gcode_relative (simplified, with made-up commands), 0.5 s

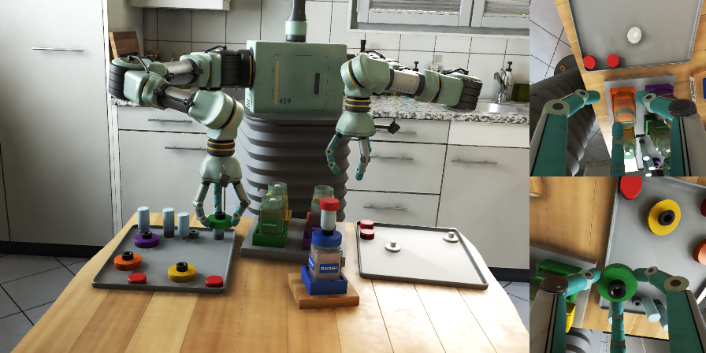R 480 -269 99, 0 -1 -100, -51 -86 0, 51, tips 0 -35 146, 29 17 146, -28 16 146. L 395 65 182, 0 0 -100, 99 12 0, 58, tips 0 37 146, 32 -19 147, -32 -18 146. Base. Camera 1587 -380 525, -94 18 -28, 18 98 4

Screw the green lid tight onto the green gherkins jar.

T1 G91 G1 X-11.0 Y53.7 Z49.8 A-0.3 B-0.1 C51.9 S35.9
T2 G91 G1 X17.4 Y99.5 Z-47.6 A-0.3 B-0.2 C1.2 S57.7
